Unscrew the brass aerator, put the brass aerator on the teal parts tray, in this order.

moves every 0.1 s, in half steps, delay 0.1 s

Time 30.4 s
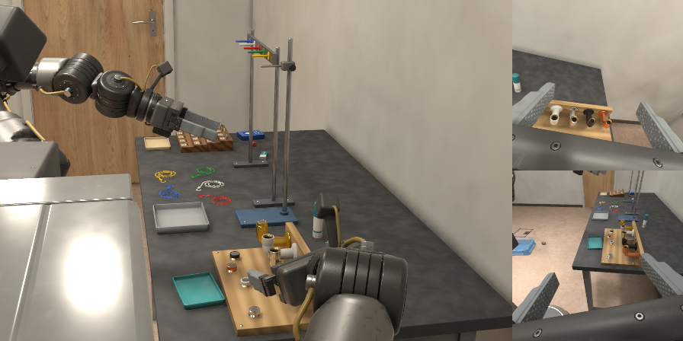C519 R516608465471534589591480537110e511617356 L483597585594534500503490401110e356573596

hold
L503508505510500508500
L507522514525498522460
L515538522538498535460
L519546528546500544460e583432519
L521550534551504547462e599428515
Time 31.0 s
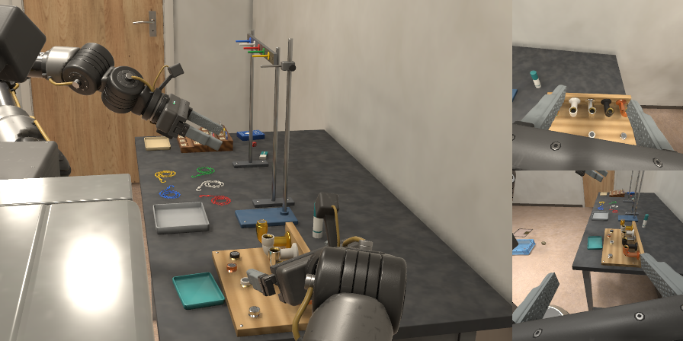C519 R516608465471534589591480537110e511617356 L485603589586549509504511401075e362565597

L523552542554510548500e608424507
L526556543554516548500e617424498
L528560546555520550500
L538570556560532556500
L547582567559548566500
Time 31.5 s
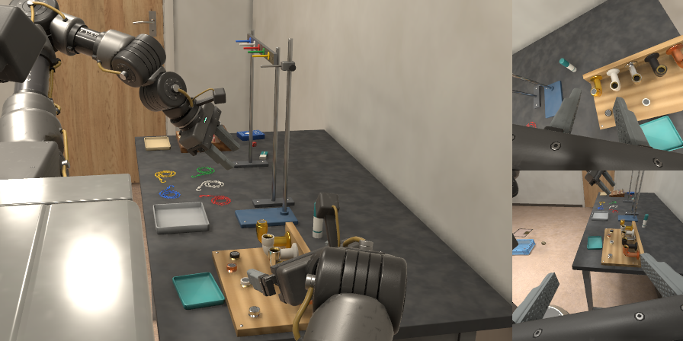C519 R516608465471534589591480537110e511617356 L492617600561573531476554420044e392546599

L551590569545564571500
L550594567529574572500
L541592557505580572500
L533588545485580571500
L525580529473572559500
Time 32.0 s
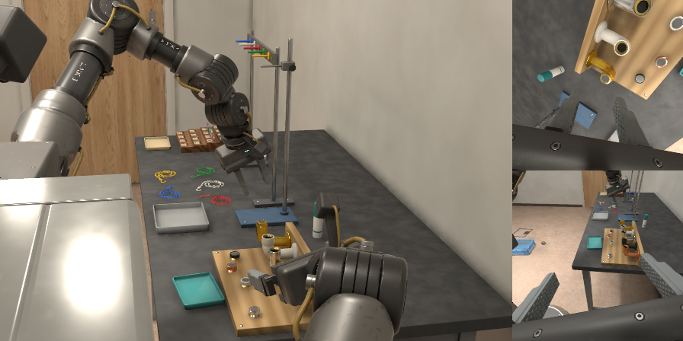C519 R516608465471534589591480537110e511617356 L505641617525594524409531474044e429544596

L516570516470558545500
L506556508477536527500
L499540503487518513500
L496522501
hold
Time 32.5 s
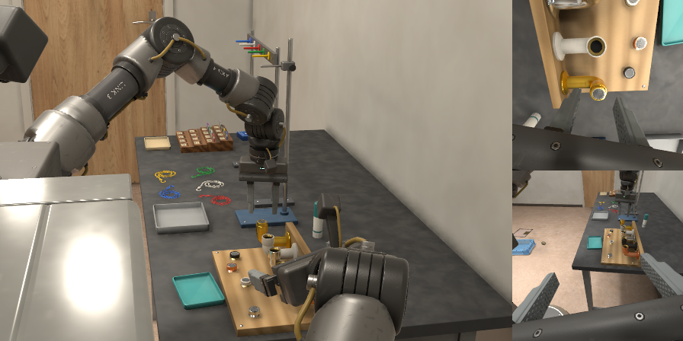C519 R517608465471534589591480537110e511617356 L508656620500600500400500507044e455555592

hold
hold
L501510504500500500493
L500518507
L499526506
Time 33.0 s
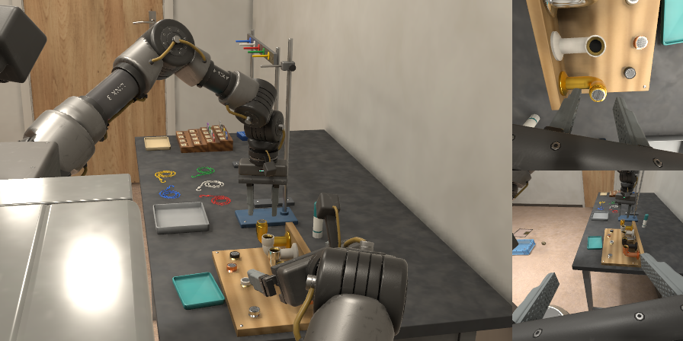C519 R516608465471534589591480537110e511617356 L508658621500600500400500507044e456557592

L501526504
L501522502
L500514500
L500508500
hold
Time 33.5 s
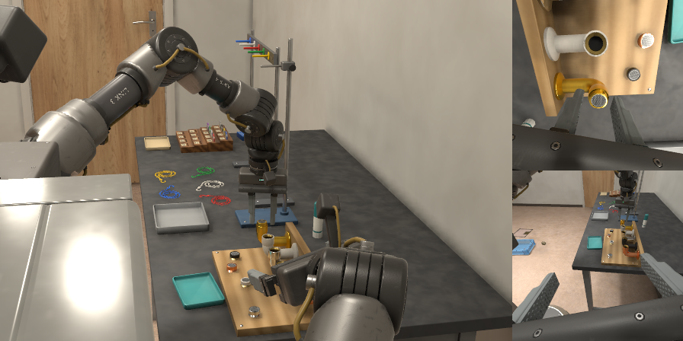C519 R516608465471534589591480537110e511617356 L508664621500600500400500507037e457560593

hold
L500500500500500500476
hold
hold
L502498499500500500500
hold
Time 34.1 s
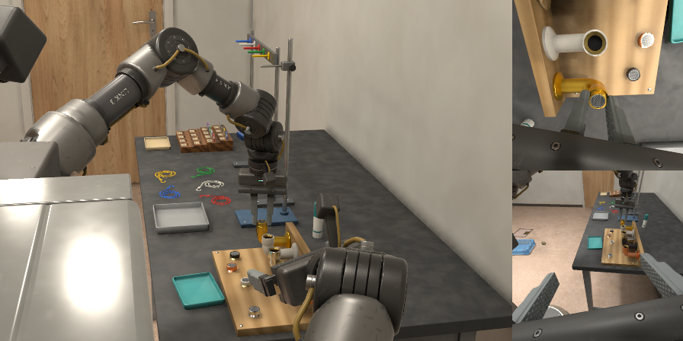C519 R516608465471534589591480537110e511617356 L508664621500600500400500507023e457561593

hold
L502498499500466500500
L502498499500428500500
L502498499500404500500
L502500499500396500500
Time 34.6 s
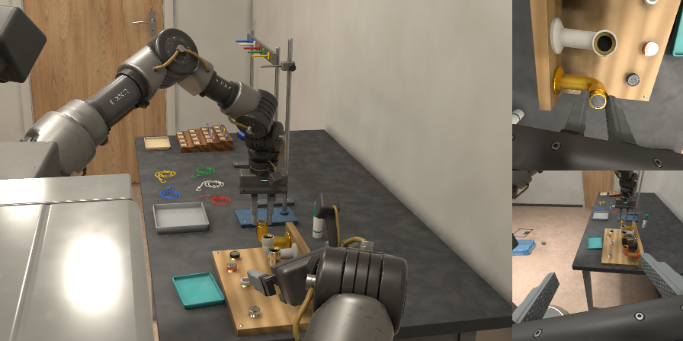C519 R516608465471534589591480537110e511617356 L508664621499600500401499483023e457562594

L502500499500392500500
L502500499502388499500
L503500501501390497500
L503500501499390498500e486526519
L503500501500392500500
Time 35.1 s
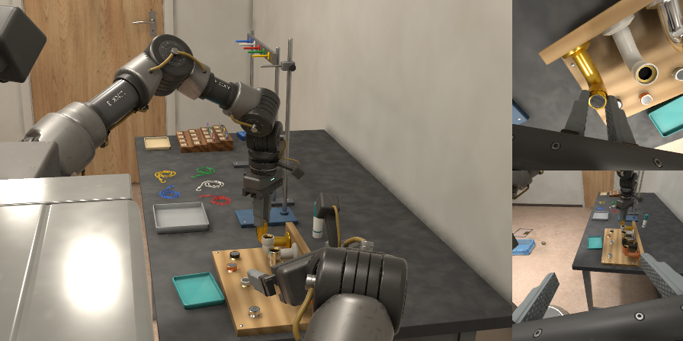C519 R516608465471534589591480537110e511617356 L508664621499600500458500409023e455566598

L503500501500390500500
L503500501502392499500
L503500501502390499500
L501500502500392500500
L501500502500392500500
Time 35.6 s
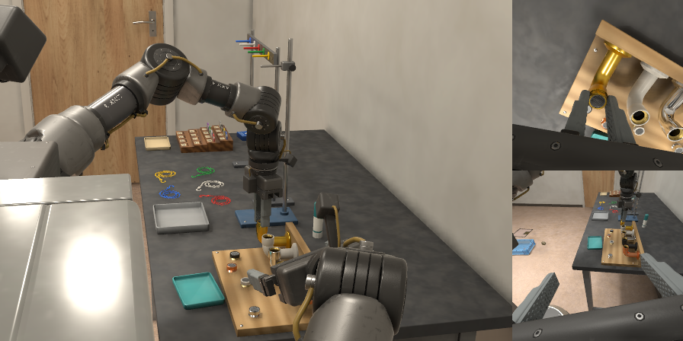C519 R516608465471534589591480537110e511617356 L508664621499600500553500415023e453571601

L503500501502392499500
L503500501502392499500e498500501
L501500502500392500500
L501500502500390500500e502498499
L501500502500390500500e501494497
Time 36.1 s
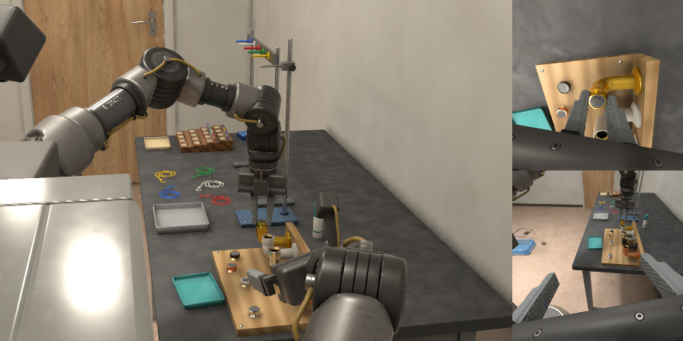C519 R516608465471534589591480537110e511617356 L508664621500600500599500487023e452573602

L501500502500392500500
L501500502500392500500e500500500
L501500502500390500500e502498499
L501500502500392500500
L501500502500392500500e500500500
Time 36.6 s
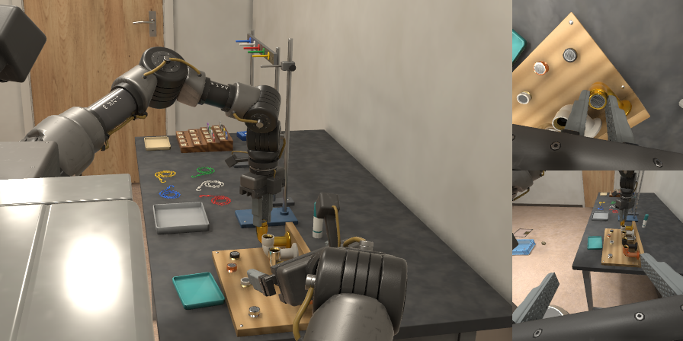C519 R516608465471534589591480537110e511617356 L508664621500600500565500576023e452573602

L500500500500392500500
L500500500500392500500e502498499
L500500500500390500500
L500500500500394500500e503498498
L500500500500410500500
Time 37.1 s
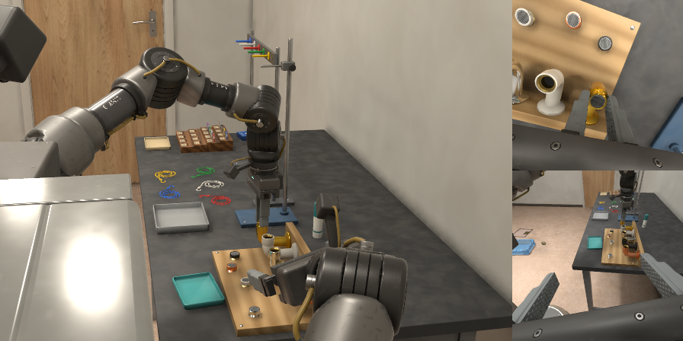C519 R516608465471534589591480537110e511617356 L508664621500600500463500593023e452573602

L500502500500430500500
L500502500500460500500
hold
hold
hold
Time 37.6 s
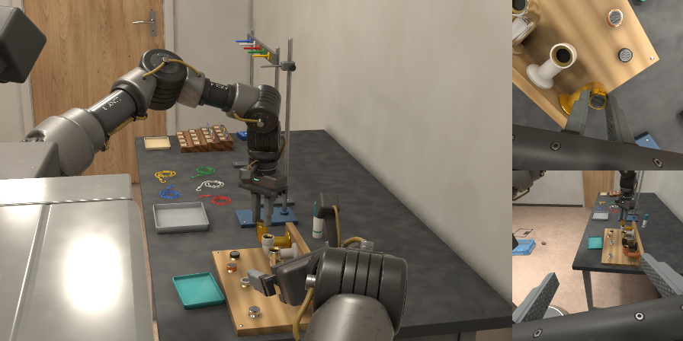C519 R516608465471534589591480537110e511617356 L508664621500600500421500562023e452574602

L500502500500500500514
hold
L500500500
hold
L500498500500520500500
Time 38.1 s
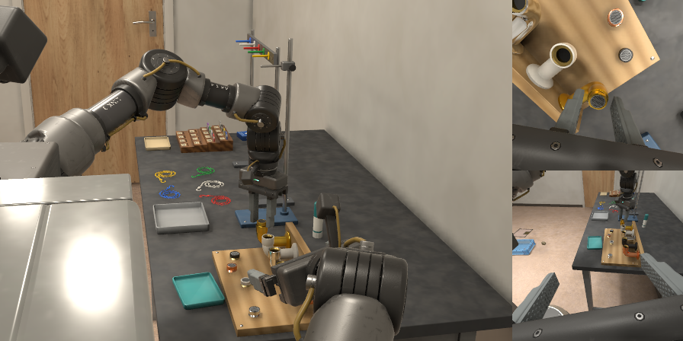C519 R516608465471534589591480537110e511617356 L508664621500600500421500562037e452574602

L500500500500554500500
L502500499500582500500
L500500500500598500500
L500498500500608500500
L500498500500608500500
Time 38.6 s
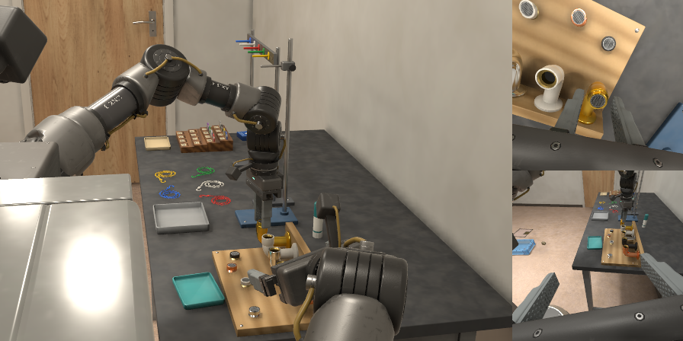C519 R516608465471534589591480537110e511617356 L508664621500600500473500596037e453571601

L500498500500610500500
L499500498500610500500
L500500500500610500500
L500500500500608500500
L500498500502608499500
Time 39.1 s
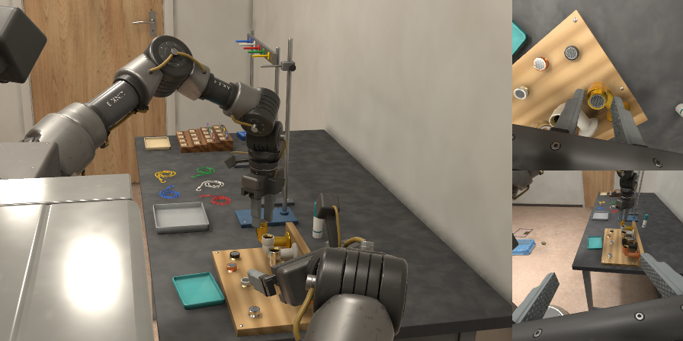C519 R516608465471534589591480537110e511617356 L508664621499600500568501574037e455566598

L499498498500608500500
L499500498500610500500
L500500500500610500500
L500500500499610498500
L500500500499608498500
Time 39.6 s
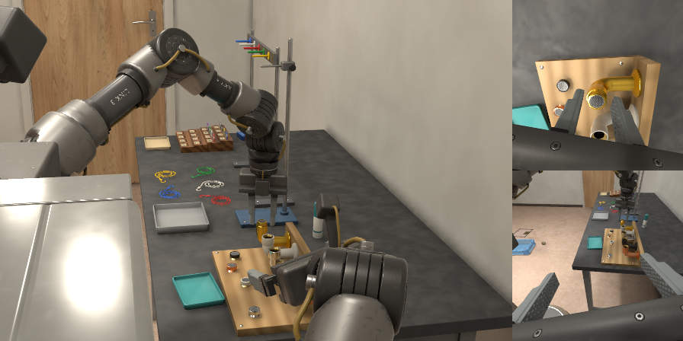C519 R516608465471534589591480537110e511617356 L508664621499600500599501483037e458561593

L498500501500610500500
L500498500502608499500e508490490
L500498500502608499500e498498501
L500500500500608500500e498502504
L498500501500608500500e500500500
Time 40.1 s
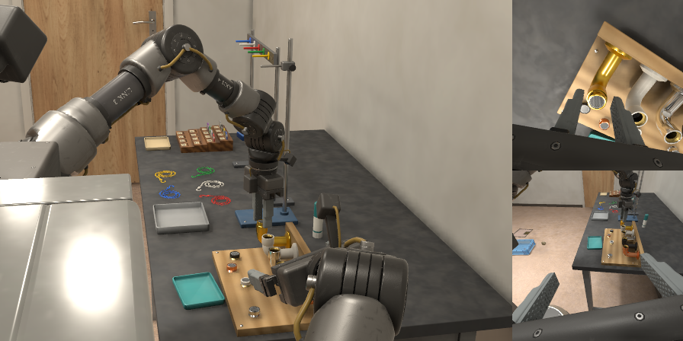C519 R516608465471534589591480537110e511617356 L508664621500600500539500408037e460558590

L500500500500608500500e501498497
L500500500500610500500e500500500
L502500499500612500500e498500501
L500500500500610500500e498500501
L500500500500610500500e500500500
